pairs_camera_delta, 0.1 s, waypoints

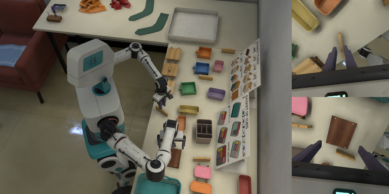R 154 302 1694, 7 57 82, -99 -2 10, 128. L 111 62 1897, 7 58 81, -67 63 -39, 24. Base. Camera 2470, -7 -58 -81

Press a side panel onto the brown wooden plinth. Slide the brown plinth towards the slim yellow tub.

R: position x=+5 y=+31 z=+2 rotation rx=+0.1 ry=+4.6 rz=+6.1 | L: position x=+0 y=+0 z=+1 rotation rx=+0.0 ry=-0.1 rz=+0.0 | base forward=+0 left=+0 turn_left=+0.0
